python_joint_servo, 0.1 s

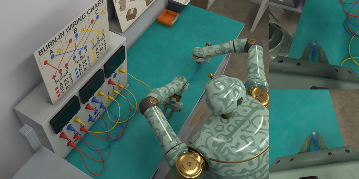R joints 128 57 -135 100 -152 97 -88, 569 -496 56, 21 -63 -74, -95 -31 0, 25. L joints 111 -12 -111 79 -128 143 -44, 423 14 55, -16 65 -74, 97 24 0, 25. Torso joints 178. Base. Camera -68 706 1369, 45 -43 -78, -69 -72 0
right.servo_j([2.238, 0.999, -2.360, 1.753, -2.647, 1.690, -1.530])
right.gripper.move(0.025)
left.servo_j([1.941, -0.215, -1.944, 1.376, -2.234, 2.497, -0.768])
left.gripper.move(0.025)
torso.move(0.178)
base.move(0.000, 0.000, 0.000)

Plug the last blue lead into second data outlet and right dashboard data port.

right.servo_j([2.225, 0.995, -2.359, 1.750, -2.652, 1.684, -1.518])
left.servo_j([1.932, -0.210, -1.943, 1.380, -2.239, 2.487, -0.758])
